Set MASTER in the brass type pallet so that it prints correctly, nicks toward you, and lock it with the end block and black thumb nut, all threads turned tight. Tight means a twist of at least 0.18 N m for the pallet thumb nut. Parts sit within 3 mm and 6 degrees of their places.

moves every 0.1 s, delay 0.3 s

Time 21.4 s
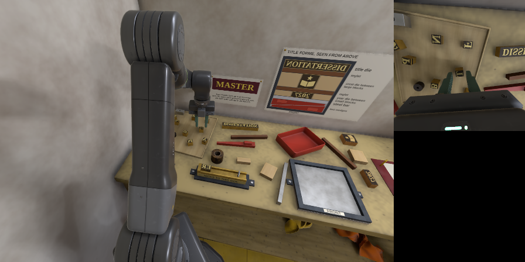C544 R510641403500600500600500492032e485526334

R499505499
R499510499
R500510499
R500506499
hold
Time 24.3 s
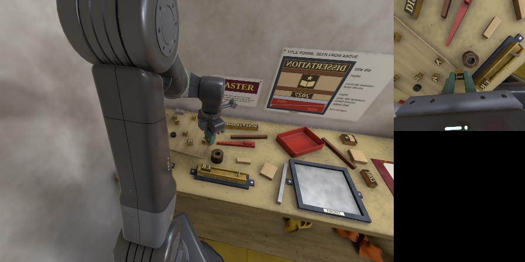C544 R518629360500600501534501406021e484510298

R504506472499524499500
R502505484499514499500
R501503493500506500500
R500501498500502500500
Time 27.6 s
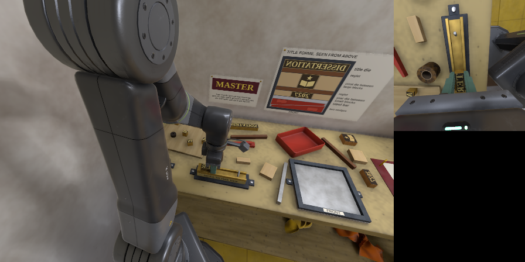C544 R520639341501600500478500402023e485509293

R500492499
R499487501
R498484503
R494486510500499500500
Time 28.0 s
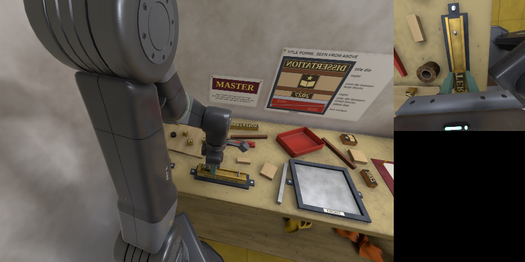C544 R520638341500600500478500402029e484509292

R489492520500497500500
R483497531500496500500
R478499542500495500500
R474500550500494500500
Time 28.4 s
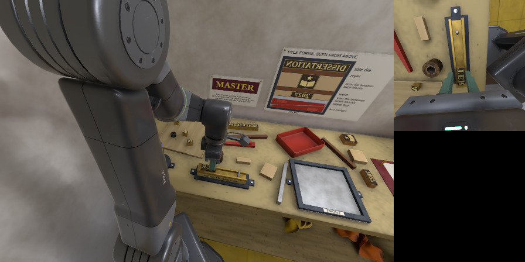C544 R519632344500600500479500402029e483509290

R471500554500494501500
R470500555500494501500
R470500555501494500500
R471500555501494500500
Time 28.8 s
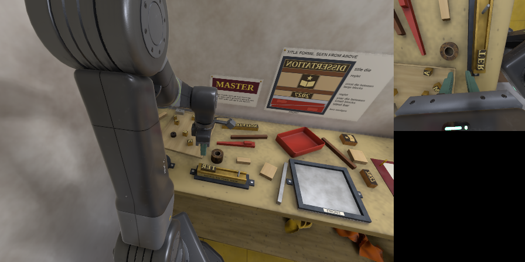C544 R509632364501600500487500401029e482511303

R471500555501494500500
R471502556501494501500
R470505555500493501500
R471509553500493500500
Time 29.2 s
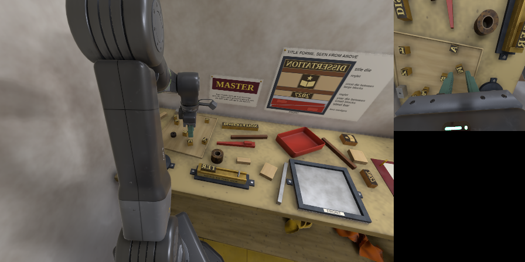C544 R496632388501600500496500400029e478517320

R473511551501494500500
R477511543501495500500
R483510533501497501500
R489508521501498501500
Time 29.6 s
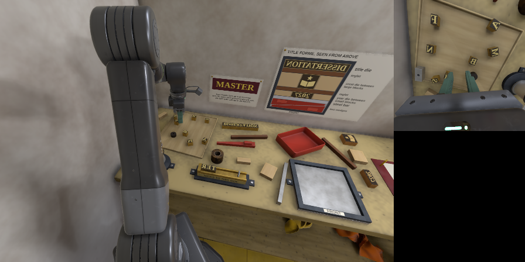C544 R484635410501600499505499400029e473525333

R494506511501498500500
R497503504
hold
hold
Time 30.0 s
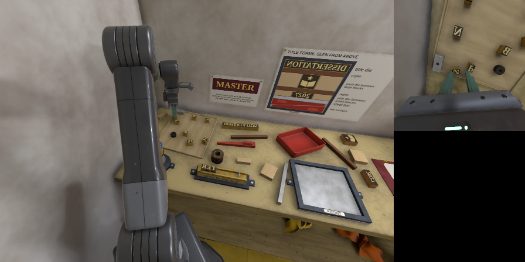C544 R476640426500600500511500401029e469535346

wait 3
R500499498
hold
hold
R500499499
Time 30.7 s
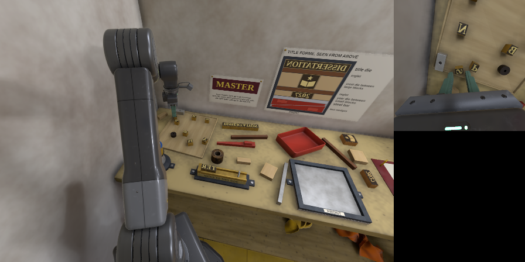C544 R476641427500600500512500401029e469536346

hold
R500500499
R500505499500498500500
R500510498500496500500
R500510498500497500500
R500506499
R500502499
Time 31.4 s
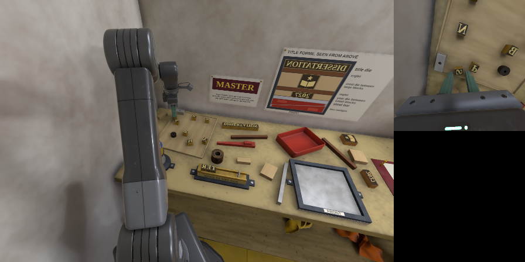C544 R476642426500600500514500401029e469536347

hold
R500499499500500500471
hold
hold
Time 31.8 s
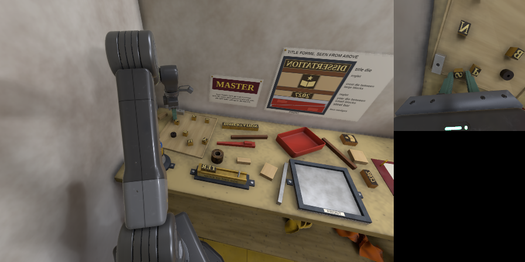C544 R476645426500600500516500401029e469537348

R499499499
hold
hold
hold
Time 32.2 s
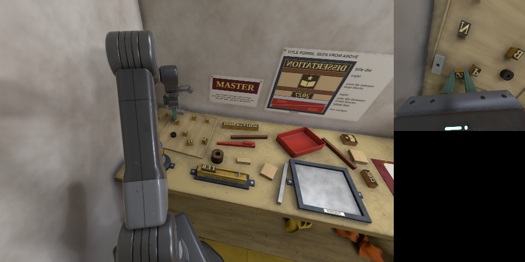C544 R476645426500600500516500401021e469537348

hold
R500493499
R500487498501499500500
R501479496501498500500
R504474492500495500500
R510472483500486500500
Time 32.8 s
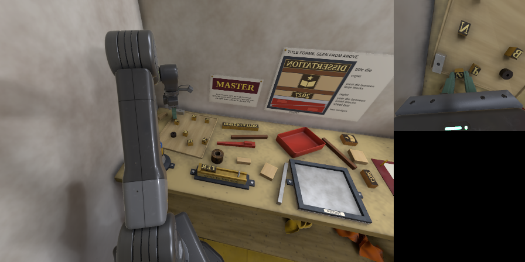C544 R476642426500600500517500401021e469536346

R516475471500476500500
R523481459500466500500
R528489451499457500500
R531495446499452499500
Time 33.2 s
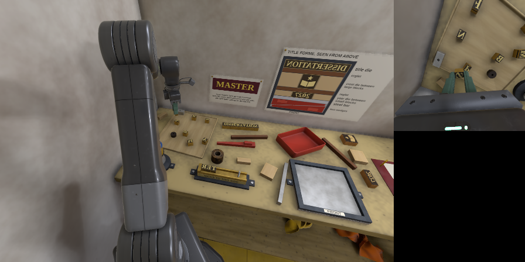C544 R479633421500600501532501405021e471531341

R531498445500450499500
R531499445500449500500
R531499445499449500500
R532499445499449499500
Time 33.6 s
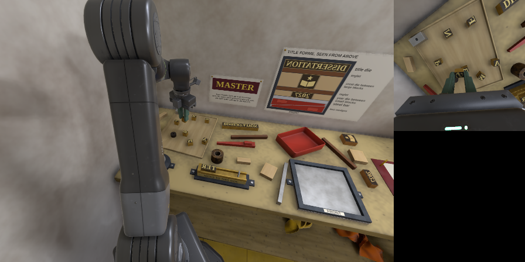C544 R493629396500600501589501454021e478518321

R532499445500448499500
R531499445500448500500
R531499445500449499500
R531501446500451499500
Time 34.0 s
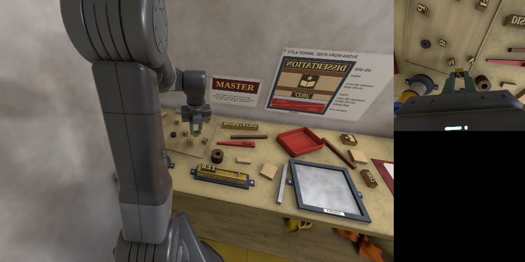C544 R506629375500600500598500520021e481513309

R530503449499454499500
R525505458499462499500
R518506468500472499500
R511505481500483499500
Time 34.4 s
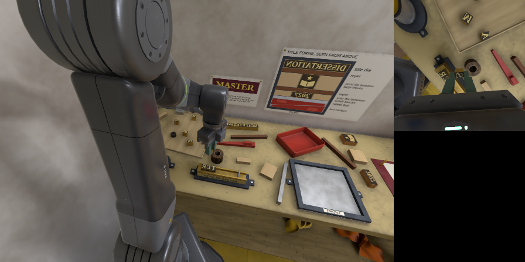C544 R521629349499600500549500587021e484509291

R505503492499492500500
R502502497
hold
hold
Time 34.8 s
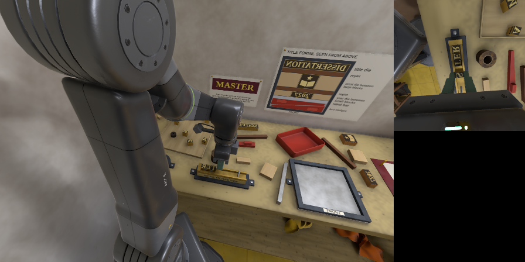C544 R526632339500600500522500597021e484509288

hold
hold
hold
R499500501
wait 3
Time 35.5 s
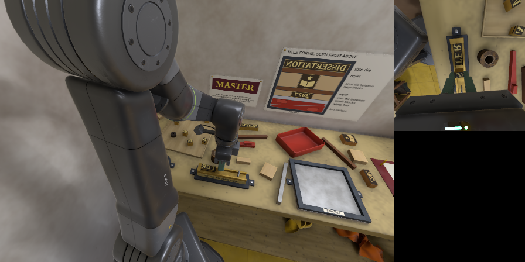C544 R527632339500600500522500597021e485509289

R497504500
R496509500
R498510500
R499509500
R499508500
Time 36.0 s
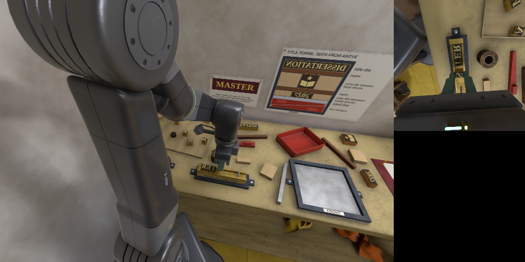C544 R526634340500600500522500597021e485509291

R498507500
R497505500
R496502500
R497500500
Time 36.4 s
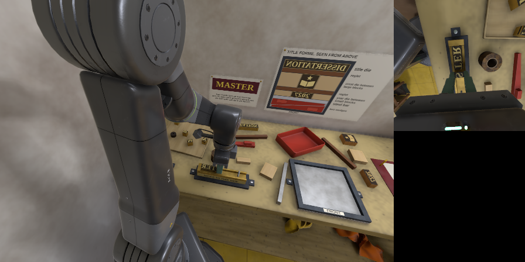C544 R526638340500600500522501597021e487510294

hold
hold
R497500500500500500511
hold
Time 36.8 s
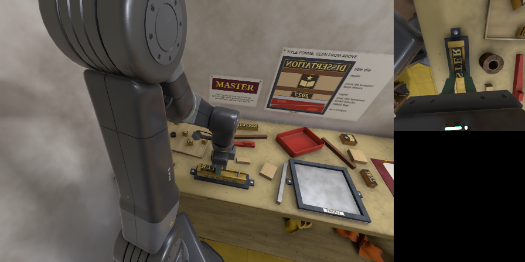C544 R525639340500600500522500598021e486510294

hold
hold
hold
hold
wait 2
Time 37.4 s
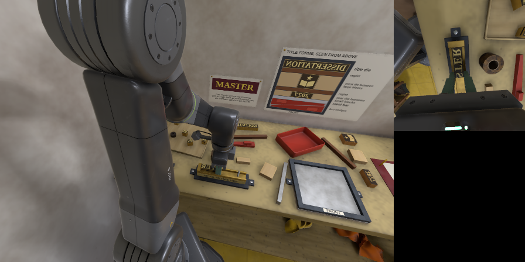C544 R525639340500600500522500598021e486510294

R500497500
R500493500
R499488501
R498484504500501500500
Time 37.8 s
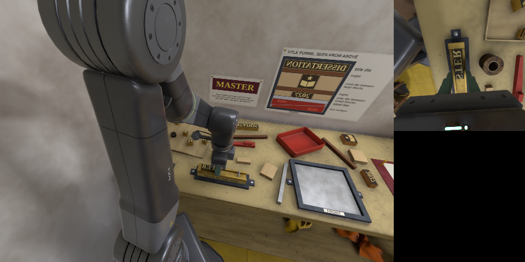C544 R524639340500600499522501598032e486510294

R496486512500502500500
R494493524500504500500
R491500538500507500500
R487505550500510500500
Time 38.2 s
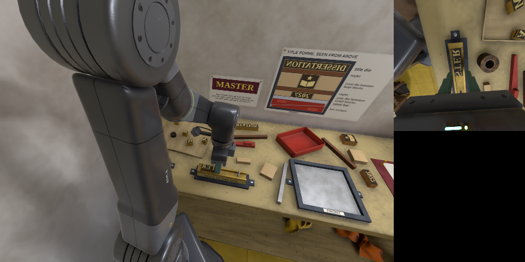C544 R524633342500600500523500597032e484509291

R485508556500511500500
R485511557501511500500
R487512551501510500500
R489511542501508500500
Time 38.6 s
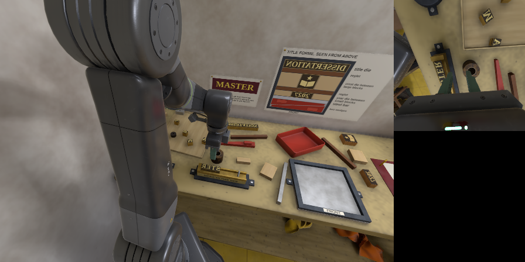C544 R520634360500600499535501594032e486512305

R493509528501505500500
R496506514501503501500
R498503505
hold
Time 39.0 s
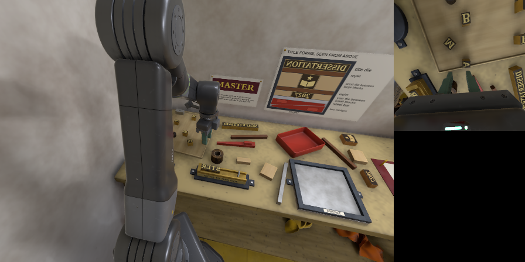C544 R515639379500600499546500589032e486517317

R500500500
hold
hold
hold
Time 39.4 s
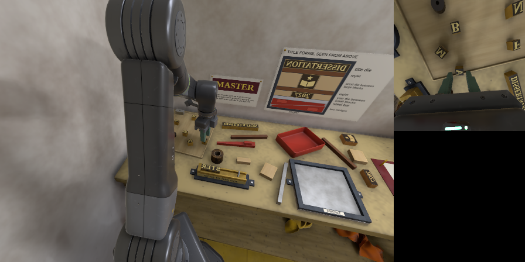C544 R514641383499600500549500587032e486519321

hold
hold
R499499498
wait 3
R500505499
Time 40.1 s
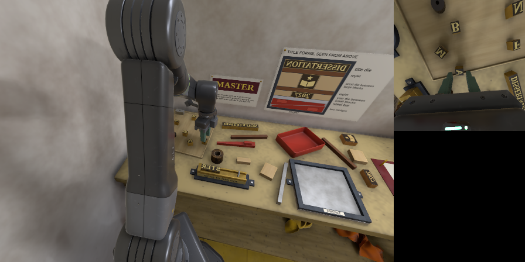C544 R514641383499600500549500587032e486519321

R500511499500501499500
R499510499
R499506499
hold
hold
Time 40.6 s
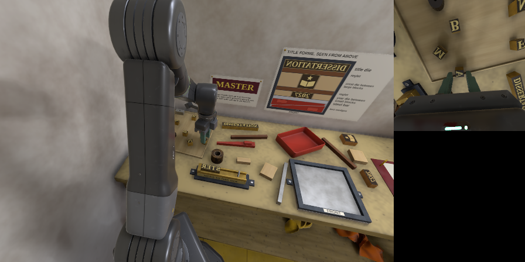C544 R514644383500600500549500587032e487520324

R499499499500500500468
hold
hold
R500500499
hold
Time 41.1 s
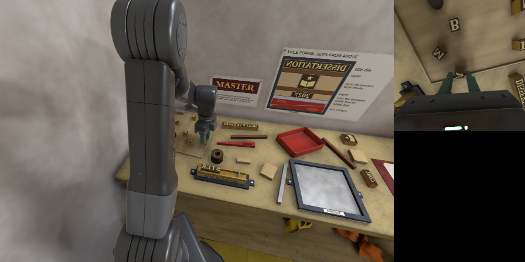C544 R514645383500600500549500587032e487520324

hold
R500494499
R500488498
R501479496
R502474491500499500500
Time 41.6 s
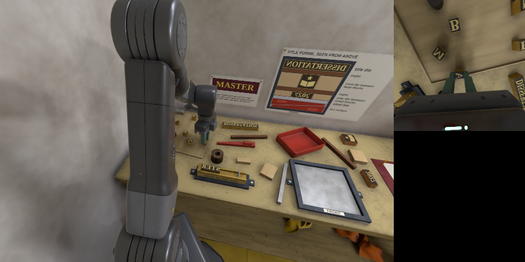C544 R514645383500600500549500587021e487520324

R506472479500496500500
R511474467500494500500
R516481454500492500500
R519489445500489500500
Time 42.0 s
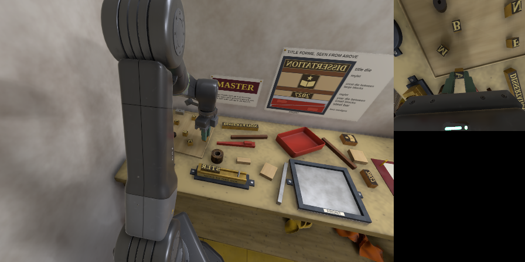C544 R515636380500600500548500588021e486516314

R520496442500488500500
R520502443499489500500
R517505451499491499500
R513506462500493499500
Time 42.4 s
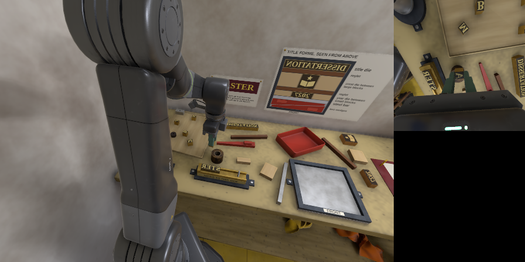C544 R523629360500600501535499594021e486510297

R507506476500495500500
R503504489499498500500
R501502496
hold
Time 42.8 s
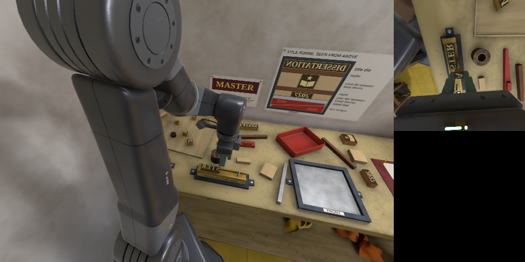C544 R529631342500600501524499597021e485509290

hold
hold
hold
hold
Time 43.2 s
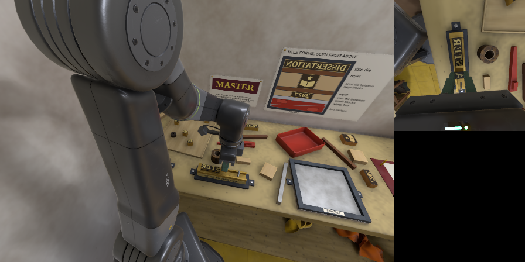C544 R530632338500600500522500598021e486509289

R500500501
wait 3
R498503500
R498508500
R498510500
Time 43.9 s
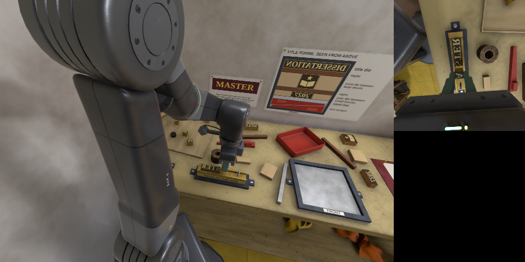C544 R530632339500600500522500598021e486509290

R499510499
R499509499
R498507500
R497504501
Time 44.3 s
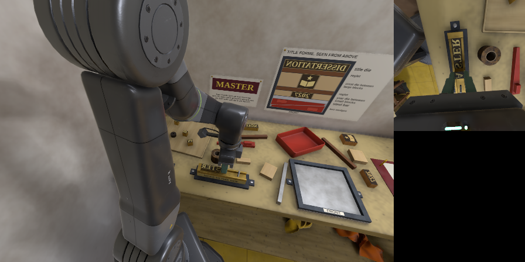C544 R530636339500600500522500598021e487509292

R496502500
hold
R497500500
hold
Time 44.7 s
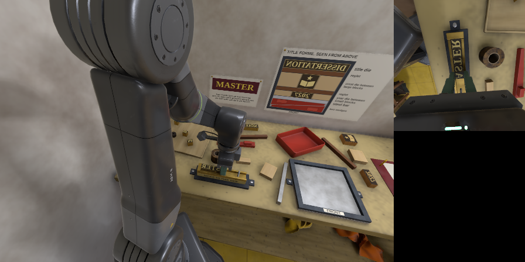C544 R529639339500600500522500598021e488510295

hold
R497500500500500500511
hold
hold
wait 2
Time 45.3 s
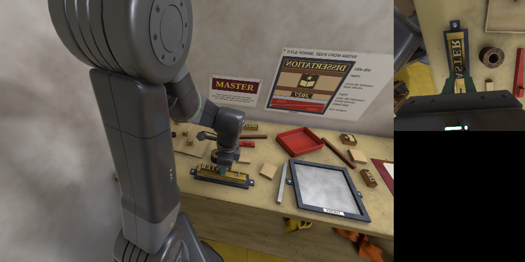C544 R529639339501600500522500598021e488510295

hold
R500498499
R500493499
R499488501
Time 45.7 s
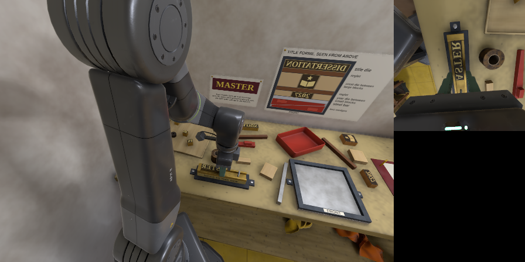C544 R528639339500600500522500598032e488510295

R497485503500499500500
R493486508500497500500
R487491516500494500500
R479497526500491500500
